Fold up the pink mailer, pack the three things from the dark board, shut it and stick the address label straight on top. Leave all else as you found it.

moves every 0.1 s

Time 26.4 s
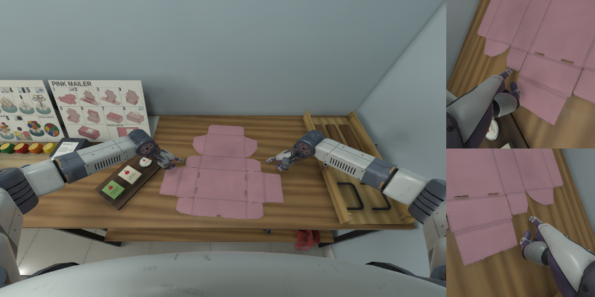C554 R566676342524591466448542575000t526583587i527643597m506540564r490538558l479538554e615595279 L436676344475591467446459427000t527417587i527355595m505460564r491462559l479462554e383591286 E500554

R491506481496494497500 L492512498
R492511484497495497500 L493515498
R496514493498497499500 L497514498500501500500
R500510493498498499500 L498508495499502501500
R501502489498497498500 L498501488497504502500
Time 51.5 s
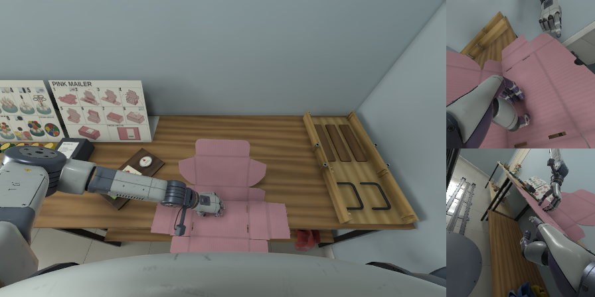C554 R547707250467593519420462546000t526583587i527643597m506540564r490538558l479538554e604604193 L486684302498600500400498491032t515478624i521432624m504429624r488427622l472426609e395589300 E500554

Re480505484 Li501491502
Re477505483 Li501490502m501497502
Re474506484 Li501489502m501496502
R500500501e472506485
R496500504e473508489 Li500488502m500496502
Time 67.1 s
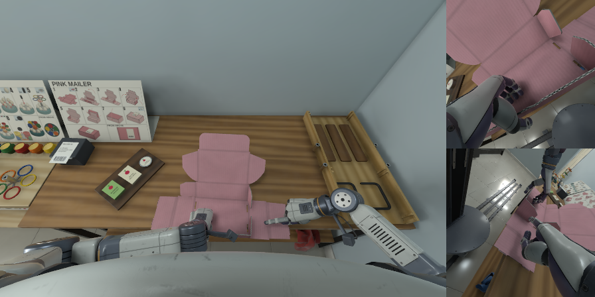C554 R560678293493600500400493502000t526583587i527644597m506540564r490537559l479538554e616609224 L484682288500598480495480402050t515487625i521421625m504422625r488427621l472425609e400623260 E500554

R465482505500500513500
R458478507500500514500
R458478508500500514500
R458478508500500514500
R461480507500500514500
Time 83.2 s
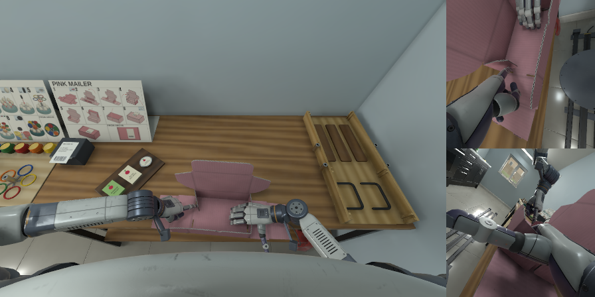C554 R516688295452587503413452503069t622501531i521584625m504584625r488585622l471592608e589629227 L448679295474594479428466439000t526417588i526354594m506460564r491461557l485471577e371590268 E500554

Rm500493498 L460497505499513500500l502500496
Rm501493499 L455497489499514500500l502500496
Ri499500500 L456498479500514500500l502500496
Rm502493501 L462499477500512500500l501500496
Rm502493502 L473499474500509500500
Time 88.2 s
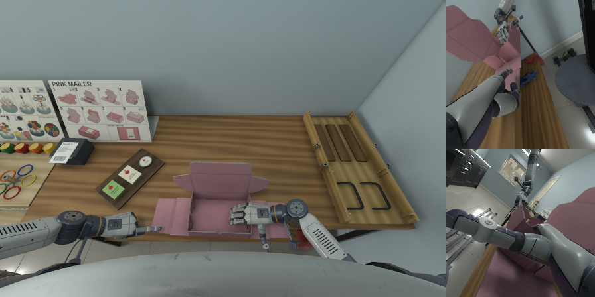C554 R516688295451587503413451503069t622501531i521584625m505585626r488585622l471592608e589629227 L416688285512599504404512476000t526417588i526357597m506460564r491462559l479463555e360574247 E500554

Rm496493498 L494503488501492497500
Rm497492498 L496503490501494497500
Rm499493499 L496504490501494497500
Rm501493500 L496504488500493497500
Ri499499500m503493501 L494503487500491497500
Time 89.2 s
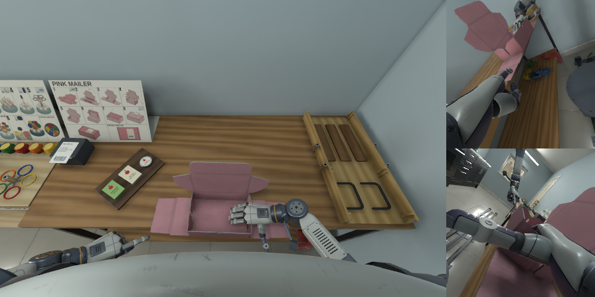C554 R516688295452587504413452503069t622501531i520584625m506585626r488585622l471592608e589629227 L410691272519597512415523452000t526417588i526357597m506460564r491462559l479463555e363579222 E500554

Rm498492499
Rm497492498 L501502500500499500500
Rm496492498 L505512495500494499500e511516481
Rm497492498 L509526490500488499500e524532464
Ri500501500m498492499 L511527491501487499500e528533464
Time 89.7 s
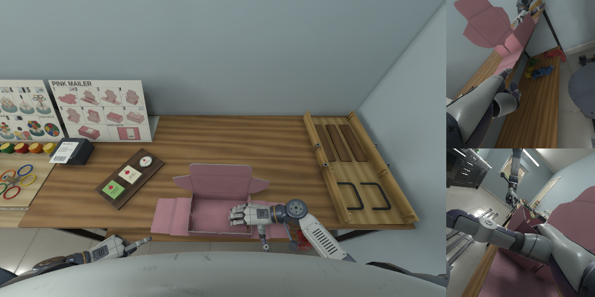C554 R516688294452588502413452502068t622501531i521584625m502584624r488585622l471592608e589629227 L412696270519597513420523444000t526417588i526357597m506460564r491462559l479463555e368586214 E500554

Ri499501500m500492500 L510520497501490499500e524526475
Rm502493501 L510511511500495500500e516519490
Rm504493501 L511504524e508516503
Rm505493502 L509494524500501500500e499505509
Ri501500500 L505483516500504500500e492493508
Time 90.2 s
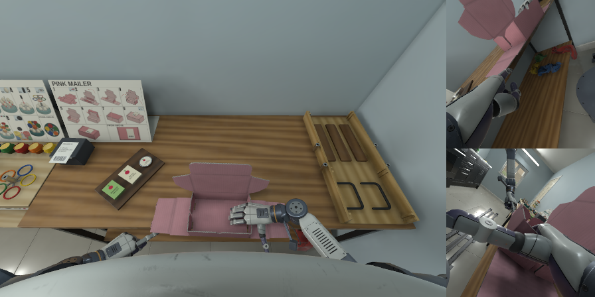C554 R516688294452588503412452503069t622501531i520585625m505585625r488585622l471592608e589629227 L417701276519597516426524438000t526417588i526357597m506460564r491462559l479463555e375595210 E500554

Rm503493501 L502473511500507500500e487483506
Rm501493500 L501467510500509499500i501499499e484478509
Rm499493499 L505466512502512497500i501499498
Rm498492498 L512468513503514495500
Rm497492498 L518473512503515494500i500498497
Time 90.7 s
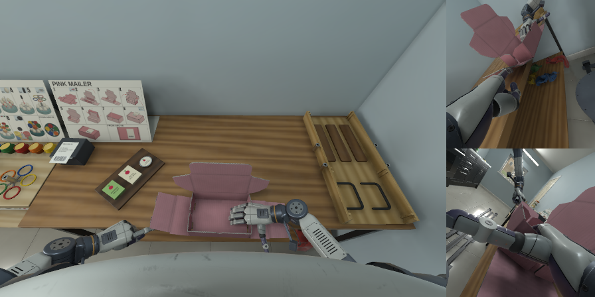C554 R516688294452587503413452503069t622501531i521585625m505585625r488585622l471592608e589629226 L420685282525596514416528454000t526417588i527358598m506460564r491462559l479463555e368586215 E500554

L520478511503514493500i499497496
L524482510502514493500i498497497
Rm500492500 L528483511502514494500i499499499e497505521
Rm501493501 L533484512501515495500i500501502
Rm502494502 L537486513500516497500i501502503
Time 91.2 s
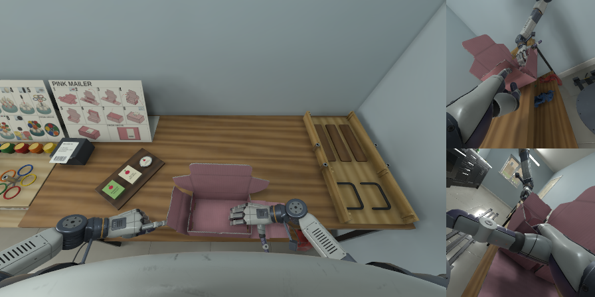C554 R516688294452588502412452502069t622501531i521585625m503584625r488585622l471592608e589629227 L435674287538592509410539479000t526417588i525357597m506460564r491462559l479463555e366588226 E500554

Rm503494502 L527491509500512498500i502502503
Rm503495502 L511496504i503500501
Rm502494502 L502500500i504498498
Rm501493501 Li503497496
Rm500492499 Li501496496
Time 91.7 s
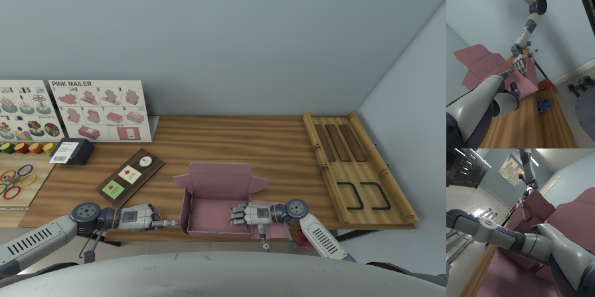C554 R516688295451587503413451503069t622501531i521585625m505585626r488585622l471592608e589629227 L442672289540591505409541488000t526417588i529357598m506460564r491462559l479463555e367591231 E500554

Rm499492498 Li498496495
Rm498493498 Li496496495
Rm498492498 L500501502i495497495
Li496497495
Li498497495
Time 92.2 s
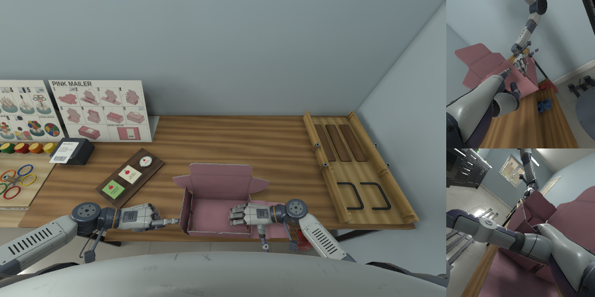C554 R515688294452588502412452502069t622501531i521585625m503584624r488585622l471592608e589629227 L442672289541591505409541488000t526417588i524354594m506460564r491462559l479463555e367592231 E500554

Rm501492501 L501500501i502497495
Ri499499500m502493502 Li505497496
Rm503494502 L494503501t494526525i501536528m500498529r499501528l501504519
Rm503494502 L476509502500501500500t488570537i495586529m499460560r497468560l499489546
L463516503500502500500t489565530i494585519m498459553r497458555l492455551
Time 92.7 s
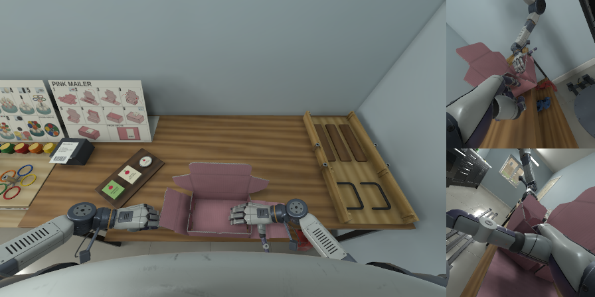C554 R516688295452587503413452503069t622501531i520584625m505585626r488585622l471592608e589629227 L435675290540591505409541489015t519459620i522415627m505443614r489451607l477462592e367592230 E500554

Ri501500500 L463520504500503499500t494547511i497539501m499464525l493452532
Rm500492499 L471520504500503499500t498520501i500492500m500484504r500483505l497469507
Rm499492498 L479514504500502499500t500508500i500479503m500492501r500488502l499487499
Rm498492498 L483505504500502499500i500485501m500495501l500492499e500501507
Rm498491498 L485493503500503499500t499506500i500492500
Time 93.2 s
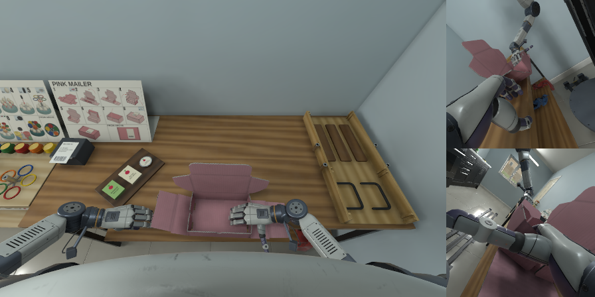C554 R515688294452587503413452503069t622501531i521584625m503585625r488585622l471592608e588629227 L422681292543590504410543493055t516486624i521418625m504415625r488416622l472414610e369596232 E500554

L486482504500503499500t499509500
Ri499500500 L488476505500503498500t499504500
Rm501491500 L493477507500504498500t500501500
Rm502492501 L500488509499504498500t500499500
Ri500501500m503494502 L508501514499504497500
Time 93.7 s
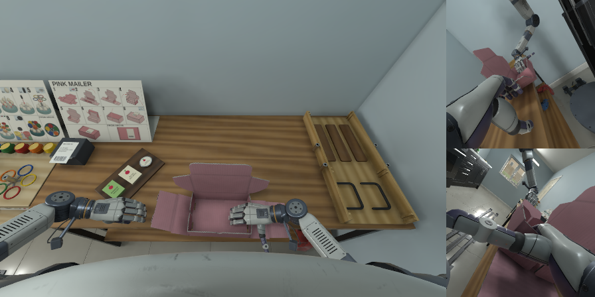C554 R515688294452588503412452502069t622501531i520584625m504584625r488585622l471592608e589629227 L419672295546589500411546499062t515492624i521415625m504415625r488415622l472413610e366591235 E500554

Rm503494502 L518513521500505496500
Rm503494502 L526511522500505496500
Rm502494501 L531491513
Ri500499500m500493500 L532473503
Rm499493499 L533468499e489484497
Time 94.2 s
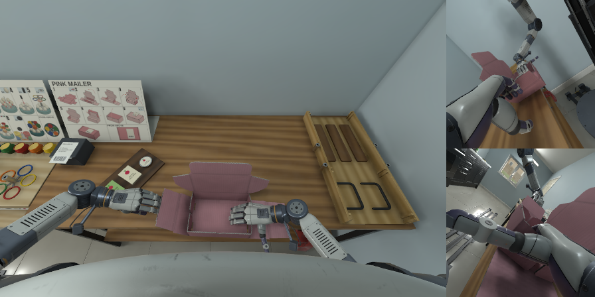C554 R516688295452587503413451503069t622501531i521584625m505585626r488585622l471592608e589629226 L434667301550587498413550504061t515492624i521415625m504415625r488415622l472413610e371599240 E500554

Rm497492498 L535472498
L537477500
L538483500
L536490500
Rm500493500 L534496499
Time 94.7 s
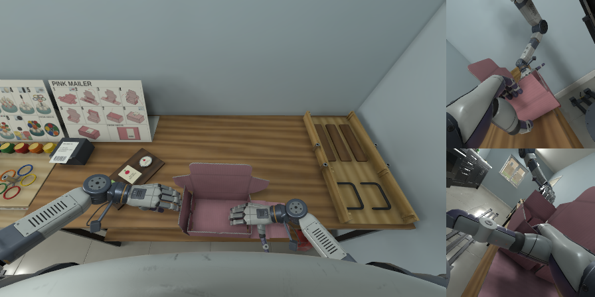C554 R515688294452588502412452502068t622501531i520584625m503584625r488585622l471592608e589629227 L453658300550587498413550504061t515492624i521415625m504416625r488415622l472413610e370598241 E500554

Rm501493501 L532500499
Ri501500500m502493501 L531505500
Rm503493502 L530510500500500501500e511514509
L527515500500500504500e511512510
L522519500501500509500
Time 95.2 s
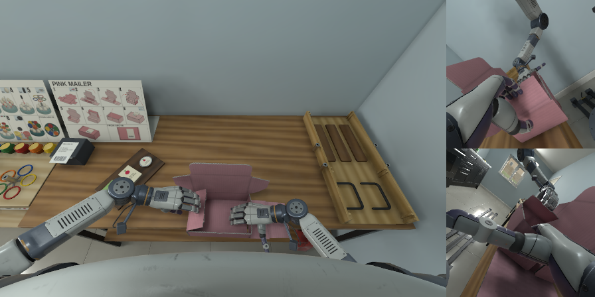C554 R516688295452587503413451503069t622501531i521584625m505585626r488585622l471592608e589629227 L469663299546589498411546504060t515492624i521416625m504416625r488415622l472413610e376606245 E500554

L517521500501500512500
Rm501493499 L513520500500500515500
Rm500493498 L510519500500500518500
Rm499492498 L509518501501500518500
Rm499492498 L507515501501500515500
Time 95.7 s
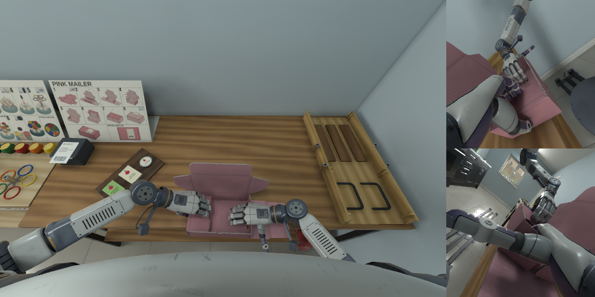C554 R516689294452588503412452503069t622501531i521584625m504584625r488585622l471592608e589629227 L474673299519598499402519505061t515492624i521415625m504415625r488415622l472413610e381609253 E500554

Ri499500500m499492499 L504508501501500509500
hold
Rm499491500
Ri500501500m500493501 Lm499500501
Rm501494502 Lt500494500i500506500r500505500l500504500
Rm502494502 L498503501500500501500m500501500
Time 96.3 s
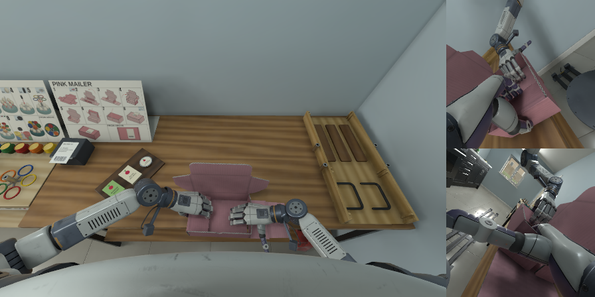C554 R516689294452588502412452502069t622501531i521585625m503585625r488585622l471592608e589629227 L474674299514599500401514505060t515491624i521416625m503414626r488416622l473414610e382611255 E500554

Rm502494502 L497504501500500502500t500497500i500502500r500505500l500505500
Ri500499500 L496505501t500493500i500503500m501503499
Rm501493500 L496505501499500502500i500505500m500504500r500503500l500503500
Rm501492499 L496505501i500506500m500504500
Rm500491498 L497505501500500502500t500496500i500507500m500504500r500504500l500502500
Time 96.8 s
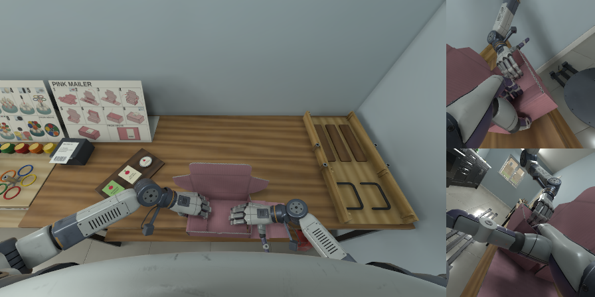C554 R516689295451587503413451503069t622501531i521584625m505585626r488585622l471592608e589629227 L473676299511599499401511505051t515484624i521419625m504417625r488421622l472420610e382611255 E500554

Rm500491498 L497505501501500502500t500496500i500507500m500504500r500504500l500503500
Rm499490498 L497504501500500502500t500495500
L497504501500500502500t500495499i500506499m500503499r500501500l500503500
Ri501500500 L497504501500500502500t500495499i500506499m500503499r500501500l500503500
Rm500490500 L497504501500500502500i500506500m500503500l500503500
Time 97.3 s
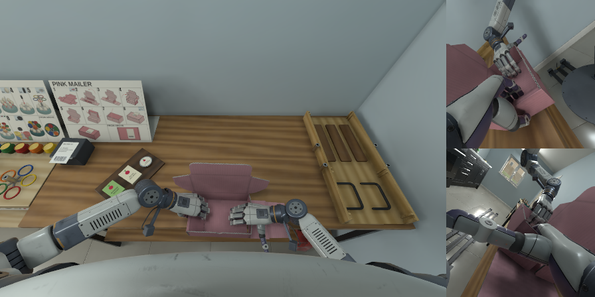C554 R515689294452588503412452502068t622501531i521584625m503584624r488585622l471592608e589629227 L471679299507600500400507505040t515477624i521423625m504422625r488424622l472425610e382611255 E500554

Ri502501500m501491500 L497504501500500502500m500503500
Rm501492501 L497504501500500502500t500498500i500505500r500501500l500502500
Ri499500500m502493501 L497504501500500502500t500497500i500505499m500503500r500501500l500502500
Rm502493502 L497505501500500502500i500505499r500501500l500503500
L497504501500500502500t500498500i500505500m500502500r500501500
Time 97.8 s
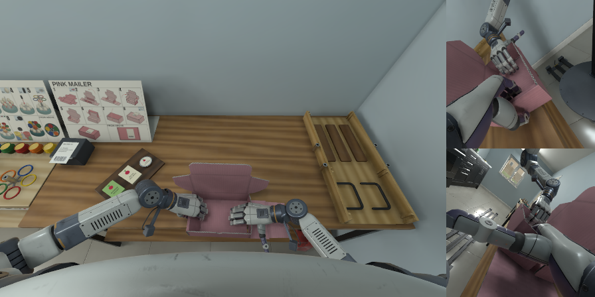C554 R516689295452587503413452503069t622501531i521584625m504585626r488585622l471592608e589629227 L470681299504600500400504505032t515474623i521427625m504426625r488426622l472428610e382611255 E500554

Lt500497500i500505500m500502500r500502500l500502500
Rm500492499 Lt500496499i500505500m500503500l500502500
R500500501500500500500 Lt500494499i500506499m500503500l500502500
Rm499492498 Lt500494499i500507499m500503500r500502499l500503500
Lt500494499i500508499m500504500
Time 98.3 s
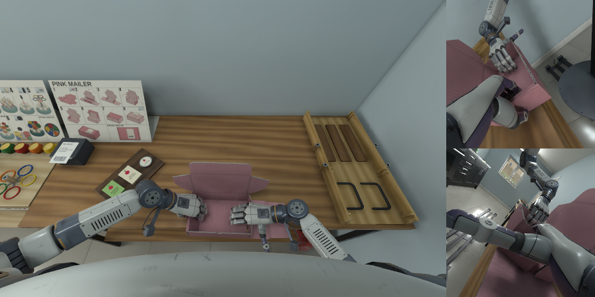C554 R516688294451587504413451503067t622501531i521584625m505581625r488585622l471592608e589629226 L469681299503600500400503505024t515469623i521430625m504429625r488428622l472432610e382611255 E500554

Rm498499498 Lt501493498i500508498m500504499
Rm498503499 Lt501491498i499510498m500505499l500502500
R500502500m499507500 Lt501489497i499510498
R499505499499499499500m500506501 Lt501488497r500501500
R499508498498499498500m501502501 L499502500t501487496i500511498m500505499l501501500
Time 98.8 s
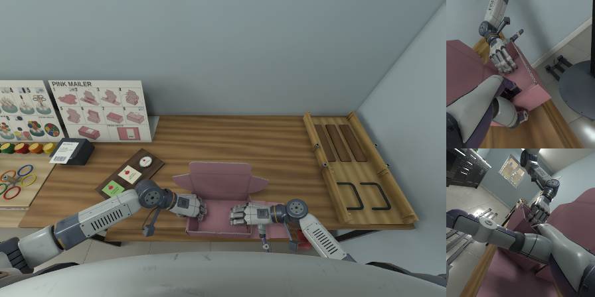C554 R516689294452587503413452502069t622501531i521584625m503586624r488585622l471592608e589629227 L469681299503600500400503505022t515468623i521432625m504431625r488429621l472434610e382611255 E500554

Rm501499501 L499503500t501485495i500511497
R500500501500500501500i501500500m502497501 L500500501t501484495i500512497m500506498r500501500l500501500
Ri501499500m502495501
Rm502495500 Lt502482494i499513497m500506498r500501500
Rm500498500 Lt502481493i499514496m500507498r500502500l500501500
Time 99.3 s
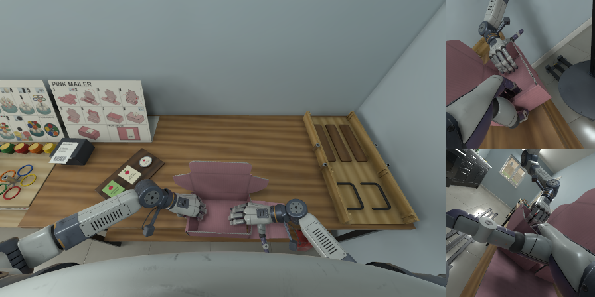C554 R515688294452587503413452502068t622501531i522584625m505584626r488585622l471592608e589629226 L469681299503600500400503505021t515468623i521432625m504432625r488431621l472435610e382611255 E500554

Lt502480493i499515496
R500503500m499499499 L500501500t502479492
R501506499499500499500m498500499 Lt502477492i499516496m501508498r500502500
R501508498498500498500i499500500 L499502499t503476491l500501499
L498504500500500501500t503474490i500517495r500502500
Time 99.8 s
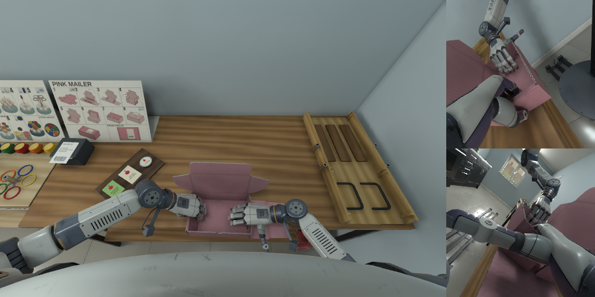C554 R516689294452588503412452502069t622501531i521584625m503585624r488585622l471592608e589629227 L469681299503600500400503505020t515468623i520433626m504432625r488433621l472436609e382611255 E500554

Rm499498501 L498506500500500502500
Rm501496502 L497507500500500503500t503473489i500518494m500509497r500503500l501501500
Ri500498501m502494503 L496508500
R500507500 L495508500499500502500
Ri501498501m503493502
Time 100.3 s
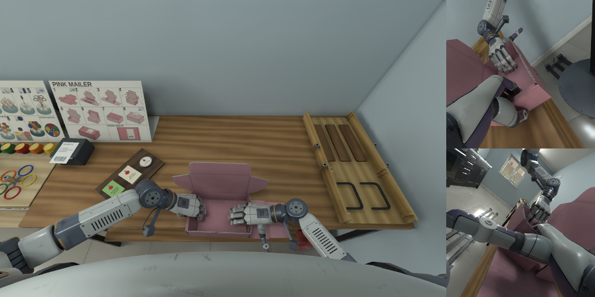C554 R516689295452588503412452503069t622501531i521584626m504586626r488585622l471592608e588629227 L469681300502600501400502505019t515467623i522433625m504433625r488433621l473437609e382611256 E500554

Ri501498500m502492500
Ri501498499m502491499 Lr500503499l499501500
Ri500501499m501491498
Ri500503498m500491498
Ri499503499
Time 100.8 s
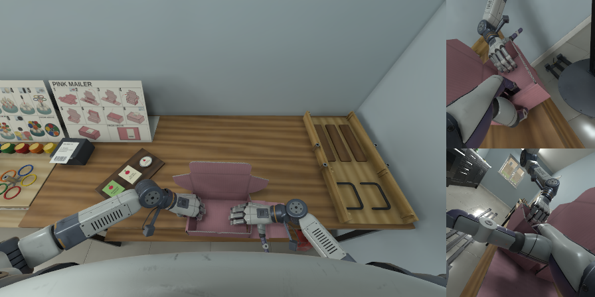C554 R515689295452587503413451503069t622501531i522584625m505585625r488585622l471592608e588629227 L468681300501600501400501505016t516465623i522434625m504434625r488434621l472437609e382611256 E500554

Ri499501500m499491498 Ll500502500
Ri499499501
Rm499491499
Rm500491500 L497506499499500498500
Rm500492501 L497503500499500492500
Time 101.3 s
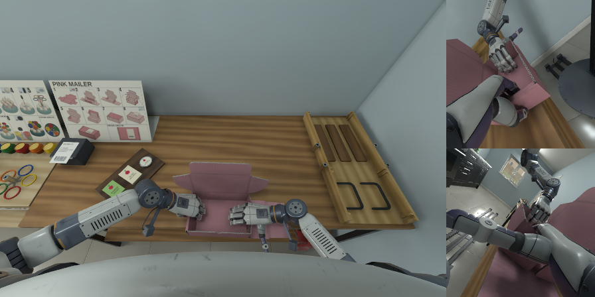C554 R515689295452588503412452502069t622501531i521585625m503585624r488585622l471592608e588629227 L468681299503600501400503505014t515465623i522436625m504435624r488435621l472438609e382610255 E500554

Rm501493502 L497501500498500488500
Rm502494502 L499498501498500486500
Rm502494502 L501497501499499489500t503478490i499515495m500506498r500502500l501504499
Lt503479490m500504499l501502500
Lt503478490i499512496
